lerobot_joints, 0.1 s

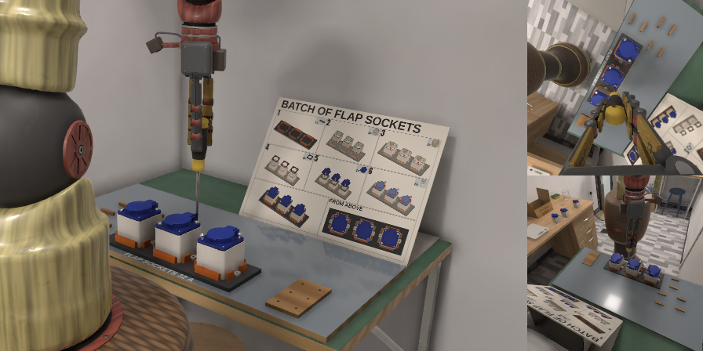R joints -23 11 29 89 0 51 82, 557 225 255, 0 0 -100, 85 53 0, 31. Torso joints 280. Camera -309 -507 559, 79 53 -31, 57 -82 5
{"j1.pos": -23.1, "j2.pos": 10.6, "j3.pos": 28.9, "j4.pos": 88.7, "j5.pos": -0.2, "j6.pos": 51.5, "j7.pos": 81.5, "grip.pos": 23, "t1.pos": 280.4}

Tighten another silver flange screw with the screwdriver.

{"j1.pos": -23.2, "j2.pos": 10.6, "j3.pos": 28.8, "j4.pos": 88.7, "j5.pos": -0.2, "j6.pos": 51.6, "j7.pos": 52.9, "grip.pos": 16, "t1.pos": 280.4}
